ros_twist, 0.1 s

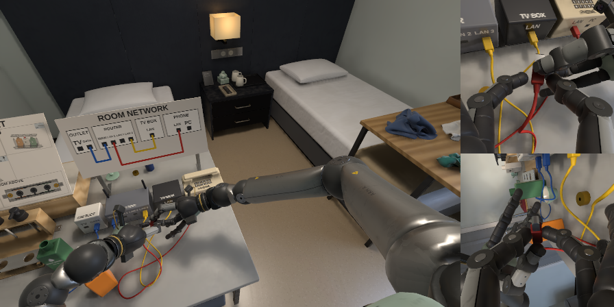R 563 76 903, 10 95 -29, -5 -28 -96, 9, tips 0 -15 145, 23 81 144, 0 12 146, -23 81 143. L 550 97 905, 62 -46 -63, -40 -88 25, 21, tips 0 20 145, 23 -103 129, 0 -18 146, -23 -102 129. Base. Camera 134 -27 1540, 70 -24 -68, -33 -95 0

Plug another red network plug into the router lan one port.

right_twist: {linear: {x: 0.000, y: 0.000, z: 0.000}, angular: {x: 0.00, y: 0.00, z: 0.00}}
right_gripper: {position: 0.000}
right_thumb: {thumb_x: 0.000, thumb_y: 0.000, thumb_z: 0.000}
right_index: {index_x: 0.000, index_y: 0.000, index_z: 0.000}
right_middle: {middle_x: 0.000, middle_y: 0.000, middle_z: 0.000}
right_ring: {ring_x: 0.000, ring_y: 0.000, ring_z: 0.000}
left_twist: {linear: {x: 0.000, y: 0.000, z: 0.000}, angular: {x: 0.00, y: 0.00, z: 0.00}}
left_gripper: {position: 0.018}
left_thumb: {thumb_x: 0.000, thumb_y: -0.026, thumb_z: 0.003}
left_index: {index_x: 0.000, index_y: 0.000, index_z: 0.000}
left_middle: {middle_x: 0.000, middle_y: 0.028, middle_z: -0.001}
left_ring: {ring_x: 0.000, ring_y: 0.000, ring_z: 0.000}
cmd_vel: {linear: {x: 0.000, y: 0.000}, angular: {z: 0.00}}
